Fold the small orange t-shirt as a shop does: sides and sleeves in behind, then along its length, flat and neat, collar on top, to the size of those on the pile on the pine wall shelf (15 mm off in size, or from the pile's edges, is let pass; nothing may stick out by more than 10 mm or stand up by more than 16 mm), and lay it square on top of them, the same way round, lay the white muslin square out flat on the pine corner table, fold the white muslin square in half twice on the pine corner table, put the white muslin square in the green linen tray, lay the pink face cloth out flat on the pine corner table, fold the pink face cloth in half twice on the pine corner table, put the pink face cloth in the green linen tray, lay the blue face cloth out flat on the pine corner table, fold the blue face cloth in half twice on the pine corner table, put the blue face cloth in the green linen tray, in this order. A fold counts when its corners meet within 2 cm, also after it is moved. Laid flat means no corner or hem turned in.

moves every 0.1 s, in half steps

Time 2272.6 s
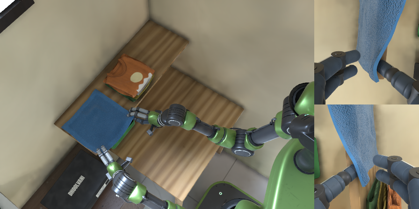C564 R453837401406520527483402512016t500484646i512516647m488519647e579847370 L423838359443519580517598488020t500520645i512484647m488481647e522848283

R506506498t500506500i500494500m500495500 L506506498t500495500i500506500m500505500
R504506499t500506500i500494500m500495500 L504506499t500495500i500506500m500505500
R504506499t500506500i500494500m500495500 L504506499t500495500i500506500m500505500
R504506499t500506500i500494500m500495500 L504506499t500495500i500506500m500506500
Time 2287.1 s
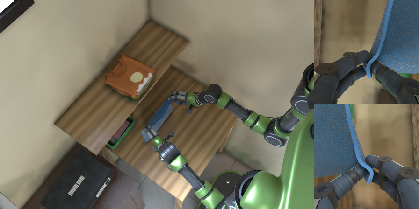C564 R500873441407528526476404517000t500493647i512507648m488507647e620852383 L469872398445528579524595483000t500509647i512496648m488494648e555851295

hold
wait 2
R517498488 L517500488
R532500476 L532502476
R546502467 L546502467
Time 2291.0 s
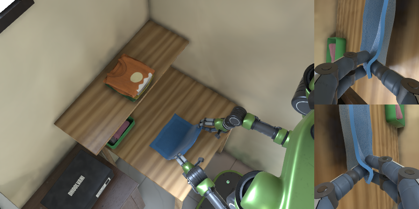C564 R539903413417552519456416532000t500493647i512507648m488506647e651845365 L508902370454552572545584468000t500509647i512496648m488495648e576846267

R540548469492500490500 L541550471492500490500
R541548471492500490500 L541548471492500490500
R539546472492500490500 L539546472494500489500
R537542473495500491500 L537542473495500491500
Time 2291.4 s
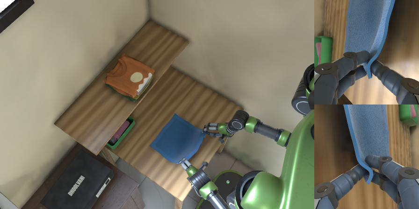C564 R545911409419557517451420535000t500493647i512507648m488506647e654844364 L514910366457557570549580465000t500509647i512496648m488495648e577845264

R535536473495500491500 L535538473495500491500
R536532475496500493500 L534532476496500493500
R535528478496500493500 L534528476496500493500
R534526476496500495500 L534528476496500495500
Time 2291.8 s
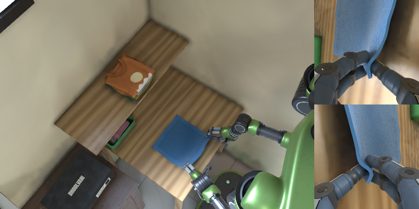C564 R550916405421560516448423537000t500493647i512507648m488506647e657843363 L519915362459560569552577464000t500509647i512496648m488495647e578844261

R534526476496500495500 L534526476496500495500
R532526476496500495500 L532526476496500495500
R531526479496500495500 L531524479496500495500
R524518483 L522518484
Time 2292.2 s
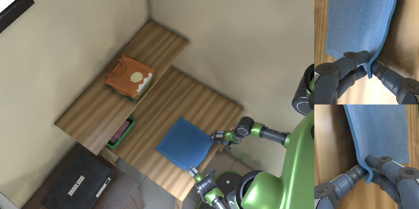C564 R556920401423563515446425539000t500493647i512507648m488506647e659841362 L525920358461563567554575462000t500509647i512496648m488495647e578843258

hold
R505504496 L505504496
hold
hold
hold
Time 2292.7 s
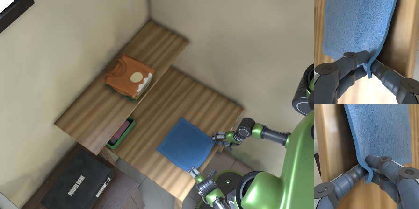C564 R557921400424563514446426539000t500493647i512507648m488506647e660841361 L526921357461563567555574461000t500509647i512496648m488495647e578842257

hold
hold
hold
R498500501
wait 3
R498498501i500489495 L498498501
R496494501t500505496i500497497m500499498 L497496503t500494496i500503497m500502498
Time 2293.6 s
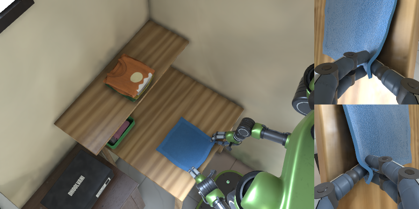C564 R557921400424563514446426539000t500493647i512507648m488506647e660841361 L525920358461563567555574461000t500509647i512496648m488495647e578843257

R495492504t500488499i500512499m500513500 L495494504t500510498i500486499m500486499
R493492504t500476499i500522499m500523500 L496492506t500521499i500475499m500478499
R493492504t500474500i500524500m500524500 L495492504t500524499i500475499m500474499
R493492504t500483500i500517500m500516500 L495492504t500517500i500481500m500482500
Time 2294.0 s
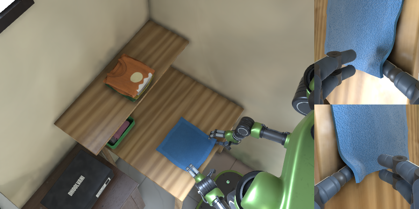C564 R555920401423563514446425539034t500475645i512526647m488526647e660841362 L525919358461563567554575462035t500527645i512475647m488474646e578843258

R495492504t500490500i500508500 L493492504t500507500i500491500m500491500
R495494504t500492501m500502500 L495494504t500505500i500497500
R495494504t500492501 L493494504t500504501
R495494504 L494494506t500504501
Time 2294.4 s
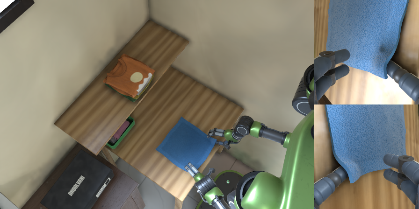C564 R554918402424563514446425539045t500469645i512531647m488530647e659842362 L524918359461563567555574461045t500532645i512470647m488469646e578843258

R495494504t500494500 L494492506
R493494504 L494492506
hold
Rt500498500 Lt500499499
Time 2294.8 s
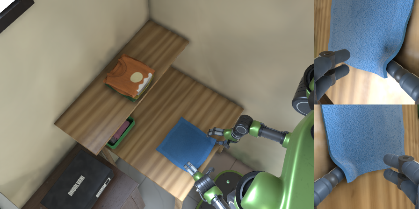C564 R554918402424563514446426539049t500465645i512531647m488530647e658842362 L523917360461563567555574461047t500534646i512470647m488469646e578843259

Rt500500501 Lt500498499
Rt500501501
Rt500502501 Lt500499500
Rt500502500
Rt500502500
Rt500502500
R502498499 L501500497
R508498499 L506500492
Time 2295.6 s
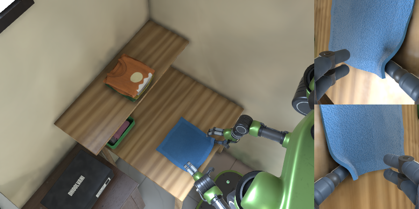C564 R553917402424563514446426539046t500467646i512531647m488530647e658842362 L523917360461563567555574461045t500532645i512470647m488469646e578843259

R516500497 L509500484
R524500496 L511500477
R526500495 L514502474
R527500493499500498500 L515502476499500498500
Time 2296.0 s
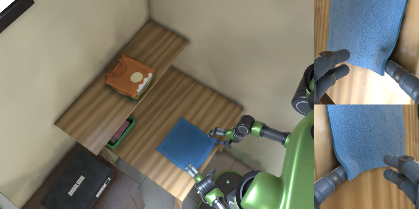C564 R556917402424563514446426539045t500468646i512531647m488530647e660841360 L524917357461563567555574461045t500532645i512470647m488469646e580842257

R525500492 L518500477
R526502489497500497500 L518500479497500497500
R526502489497500497500 L519500481
R523500488496500495500 L518500483497500497500
